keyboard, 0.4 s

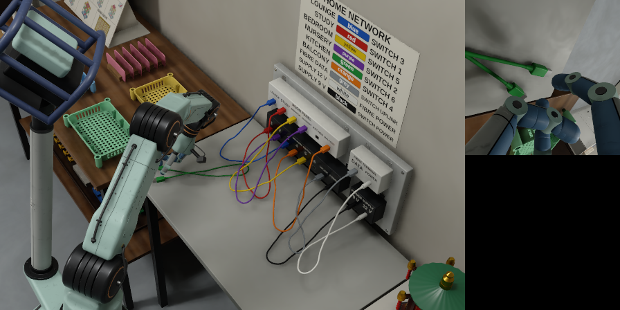R -201 1412 1390, -49 85 -17, -81 -52 -27, 31, tips 0 28 102, 19 10 147, -19 10 146. Base. Camera 1465, 0 70 72, 100 -1 0

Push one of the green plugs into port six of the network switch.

> a1 f35 s2 i1 e3 l3 x1
